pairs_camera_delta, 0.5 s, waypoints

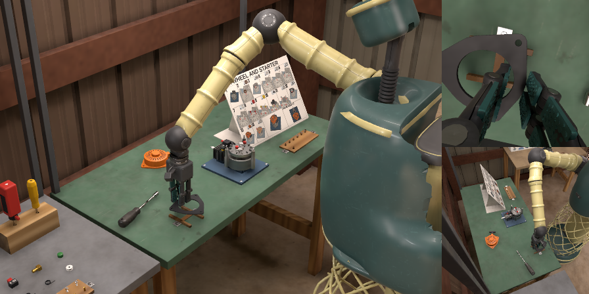R -138 173 2111, 0 86 50, -73 -34 59, 24. Base. Camera 1279, 0 -86 -50

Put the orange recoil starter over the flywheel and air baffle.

position x=+92 y=-153 z=+92 rotation rx=-0.2 ry=-2.4 rz=-1.7 grip=-5 | base forward=+0 left=+0 turn_left=+0.0
